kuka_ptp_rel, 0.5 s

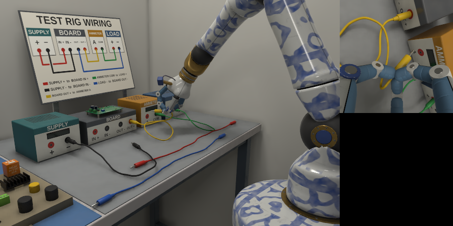R joints -9 20 -22 107 51 33 -10, 612 -17 79, 53 22 -82, 70 -66 28, 1, tips 0 -10 132, 5 3 130, -8 6 133. Torso joints 432. Base. Camera -138 631 323, 72 -65 -25, -67 -74 0

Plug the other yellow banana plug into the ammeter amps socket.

PTP_REL {A1 -9.61, A2 5.71, A3 -6.05, A4 -0.74, A5 -1.64, A6 -11.00, A7 20.69}
GRIP(0.0)
